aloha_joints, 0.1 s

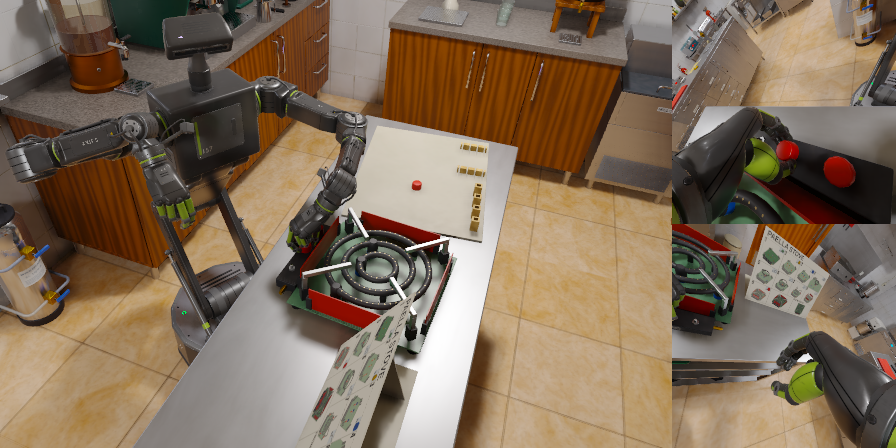R joints 130 67 -97 116 89 -85 49, 440 -284 1167, 0 0 -100, 100 0 0, 24, tips 15 28 125, 23 66 125, 6 66 125, -10 40 66, -22 39 59. L joints 86 22 -85 71 115 -75 -63, 506 19 960, 2 4 -100, 32 95 4, 25, tips 14 -25 124, 25 -64 125, 5 -66 125, -10 -43 55, -22 -42 51. Torso joints 411. Base. Camera 1362 -596 1948, -58 49 -65, 63 78 3
[1.502, 0.376, -1.480, 1.244, 2.013, -1.301, -1.100, 0.26, 0.014, -0.025, 0.124, 0.025, -0.064, 0.125, 0.005, -0.066, 0.125, -0.010, -0.043, 0.055, -0.022, -0.042, 0.051, 2.262, 1.167, -1.698, 2.017, 1.547, -1.485, 0.850, 0.25, 0.015, 0.028, 0.125, 0.023, 0.066, 0.125, 0.006, 0.066, 0.125, -0.010, 0.040, 0.066, -0.022, 0.039, 0.059, 0.411, 0.000, 0.000, 0.000]

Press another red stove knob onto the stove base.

[1.488, 0.374, -1.484, 1.233, 2.007, -1.299, -1.112, 0.10, 0.016, -0.048, 0.117, 0.022, -0.054, 0.122, 0.006, -0.054, 0.121, -0.010, -0.043, 0.056, -0.021, -0.042, 0.051, 2.260, 1.164, -1.698, 2.013, 1.546, -1.484, 0.850, 0.25, 0.014, 0.027, 0.125, 0.023, 0.066, 0.125, 0.006, 0.066, 0.125, -0.010, 0.040, 0.066, -0.021, 0.039, 0.059, 0.411, 0.000, 0.000, 0.000]
